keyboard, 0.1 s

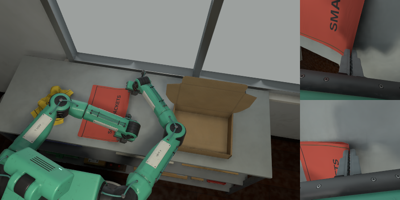R -125 1420 788, -41 88 26, 90 44 -7, 2. L -178 1420 475, -43 90 7, 89 43 -15, 3. Base. Camera 1457, 0 89 45, 100 0 0

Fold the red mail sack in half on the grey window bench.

R> d1 f1 x2 L> d1 z2
